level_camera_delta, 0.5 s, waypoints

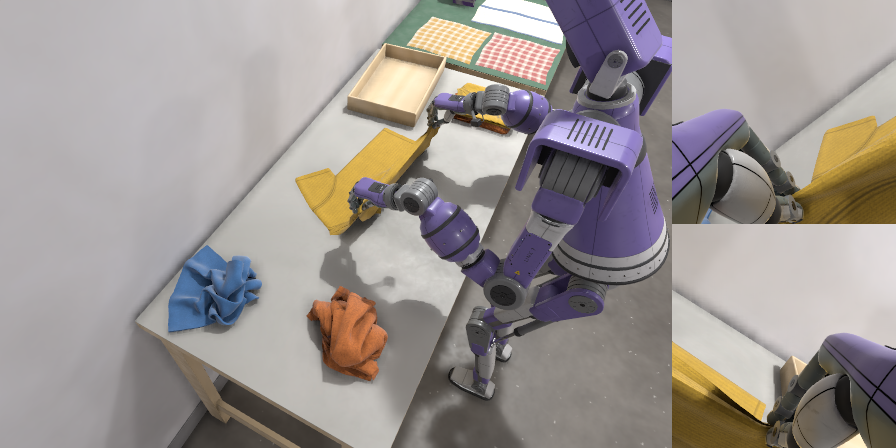R 301 961 1183, -28 94 20, -77 -35 54, 0, tips 15 36 125, 21 51 126, 5 50 125, -12 47 122. L 64 962 843, -28 94 20, 77 34 -54, 0, tips 16 -37 125, 22 -52 126, 7 -53 126, -13 -47 122. Base. Camera 1091, 0 78 63, 100 0 0

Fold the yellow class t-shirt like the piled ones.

R523530484500500500500t507545472i497472485m500487492r500500500 L524530484t506452470i496530484m498515491r500500500 B500500500
